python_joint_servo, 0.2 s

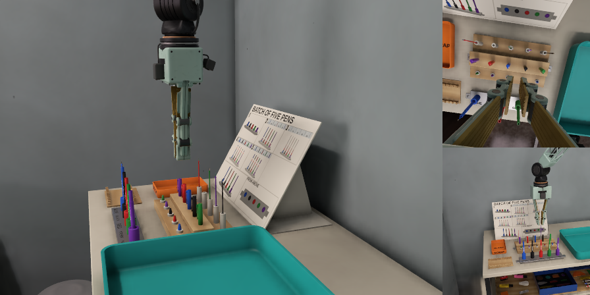R joints 51 41 95 1 44 -143, 547 -632 1001, 1 1 -100, -100 -2 -1, 15. Torso joints 152. Camera -449 -431 1223, 94 -28 -21, -29 -96 -1
arm.servo_j([0.891, 0.708, 1.660, 0.019, 0.775, -2.492])
arm.gripper.move(0.015)
torso.move(0.152)

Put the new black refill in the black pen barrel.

arm.servo_j([0.947, 0.724, 1.652, 0.000, 0.766, -2.533])
arm.gripper.move(0.016)
